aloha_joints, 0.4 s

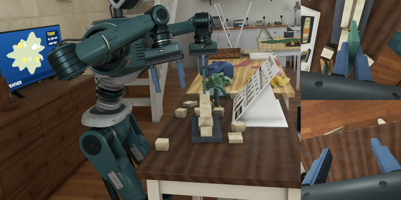R joints 102 89 -77 138 -87 108 -42, 304 -364 289, 19 -19 -96, -98 -1 -19, 66. L joints 97 31 -85 119 99 -95 6, 352 74 245, 0 0 -100, -99 -13 0, 9. Torso joints 415. Base. Camera 522 -1350 522, -27 93 -26, 96 26 -7
[1.688, 0.538, -1.475, 2.070, 1.736, -1.662, 0.106, 0.08, 1.783, 1.552, -1.345, 2.410, -1.512, 1.879, -0.739, 0.60, 0.415, 0.000, 0.000, 0.000]

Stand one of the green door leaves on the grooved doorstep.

[1.666, 0.544, -1.492, 2.078, 1.706, -1.646, 0.105, 0.00, 1.783, 1.553, -1.345, 2.410, -1.512, 1.879, -0.739, 0.60, 0.415, 0.000, 0.000, 0.000]
